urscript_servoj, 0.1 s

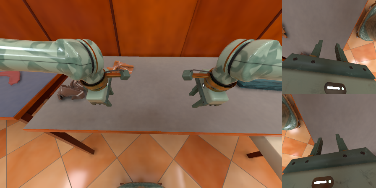R joints 120 58 -94 134 119 -105 20, 460 -218 913, 27 0 -96, 96 -2 27, 44. L joints 122 39 -97 128 119 -103 31, 465 130 913, 27 0 -96, -96 1 -27, 42. Torso joints 185. Base. Head 0 48. Camera 218 0 1214, 67 0 -74, 0 -100 0
servoj([2.0968, 1.0086, -1.6399, 2.3301, 2.0782, -1.8298, 0.3451]) # right
rq_move(154) # right
servoj([2.1363, 0.6811, -1.6846, 2.2384, 2.0697, -1.7921, 0.5388]) # left
rq_move(158) # left
set_torso([0.185])
set_base([0.000, 0.000, 0.0000])
set_head([-0.0006, 0.8352])

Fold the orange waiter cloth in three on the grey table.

servoj([2.0973, 1.0072, -1.6402, 2.3300, 2.0787, -1.8302, 0.3465]) # right
servoj([2.1359, 0.6825, -1.6843, 2.2391, 2.0693, -1.7918, 0.5380]) # left
set_base([0.020, 0.013, 0.0015])
